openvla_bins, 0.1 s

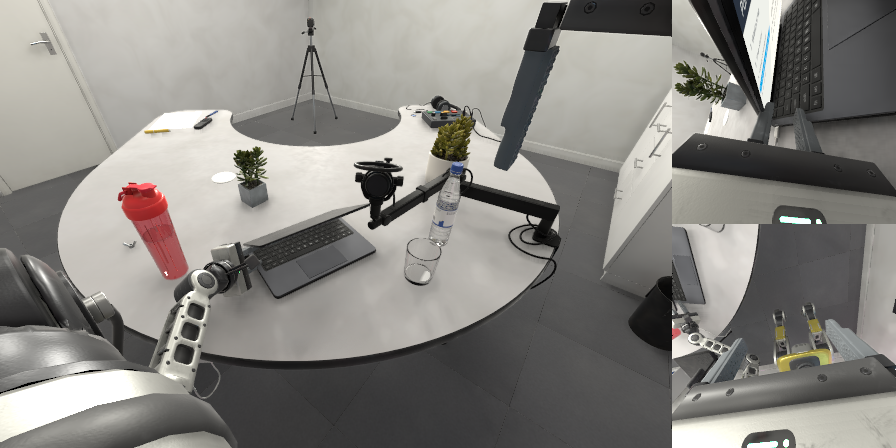R 169 -29 183, 0 79 61, 77 39 -50, 110. L -206 81 768, 27 -21 94, 21 97 15, 28. Camera 572, 0 -79 -61

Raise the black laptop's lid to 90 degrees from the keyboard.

128 128 128 128 128 128 255 127 127 128 126 128 127 89
